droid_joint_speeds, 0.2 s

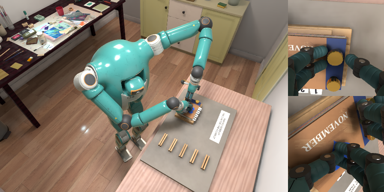R joints 53 -5 -40 88 42 -80 -18, 386 238 70, 6 65 -76, 7 75 65, 0, tips 0 3 143, 12 6 147, -12 6 147. L joints 111 90 -120 131 -91 59 168, 329 315 83, 0 1 -100, -34 94 1, 25, tips 0 22 145, 12 -20 147, -12 -20 147. Torso joints 478. Base. Camera 774 -450 1100, -49 40 -77, 63 78 0

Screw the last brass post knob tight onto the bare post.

[0.00, 0.00, 0.00, 0.00, 0.00, 0.00, 0.00, 1.00, 0.000, 0.000, 0.000, 0.000, 0.000, 0.000, 0.000, 0.000, 0.000, 0.00, 0.00, 0.00, 0.00, 0.00, 0.00, 0.00, 0.84, 0.000, -0.013, 0.005, 0.000, 0.019, 0.000, 0.000, 0.017, 0.000, 0.000, 0.000, 0.000, 0.00]
